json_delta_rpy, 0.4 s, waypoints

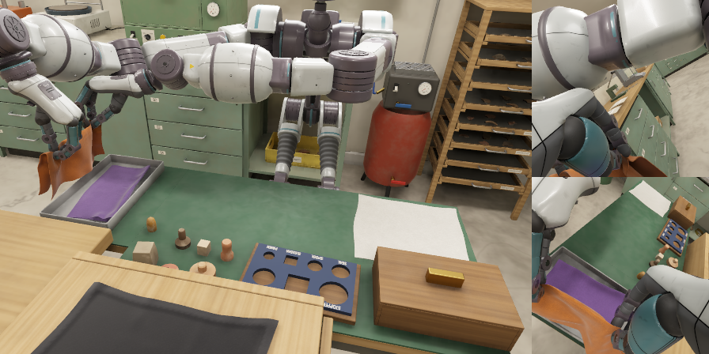R 815 -554 167, -2 -32 -95, 3 95 -32, 0, tips 22 50 151, 30 69 154, 6 69 153. L 658 -551 166, 17 -47 -87, -26 83 -50, 0, tips 11 -57 150, 30 -61 152, 5 -74 157. Camera 1501 22 576, -84 -11 -53, -15 99 3

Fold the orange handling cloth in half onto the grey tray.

{"right": {"position": {"x": 0.4, "y": -17.1, "z": -19.4}, "rotation": {"roll": -2.0, "pitch": 0.0, "yaw": 0.5}, "thumb": {"thumb_x": 1.0, "thumb_y": 10.6, "thumb_z": -3.7}, "index": {"index_x": -0.6, "index_y": -8.7, "index_z": -3.2}, "middle": {"middle_x": 0.7, "middle_y": -2.9, "middle_z": -0.9}}, "left": {"position": {"x": 0.0, "y": -18.7, "z": -19.0}, "rotation": {"roll": -2.1, "pitch": -1.0, "yaw": 0.4}, "thumb": {"thumb_x": 11.9, "thumb_y": -10.3, "thumb_z": -3.0}, "index": {"index_x": -0.6, "index_y": 3.9, "index_z": -1.9}, "middle": {"middle_x": 1.8, "middle_y": 13.0, "middle_z": -6.0}}}
